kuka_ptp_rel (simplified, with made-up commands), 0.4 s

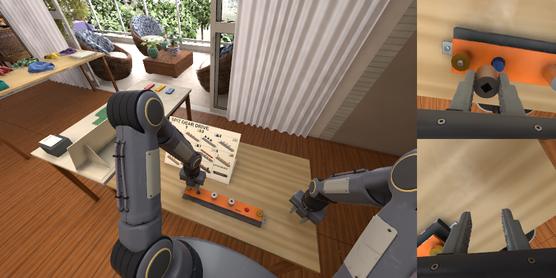R joints -15 37 -26 116 -9 27 37, 402 -239 900, 0 0 -100, -57 -82 0, 37. L joints -6 37 -14 121 -29 24 25, 382 227 885, 0 0 -100, 6 -100 0, 27. Torso joints 580. Base. Camera 49 28 1596, 66 25 -71, 35 -94 0

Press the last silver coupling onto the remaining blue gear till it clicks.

L: PTP_REL {A1 -2.20, A2 2.60, A3 -0.42, A4 -0.32, A5 0.07, A6 -1.58, A7 2.50}
L: GRIP(0.1)
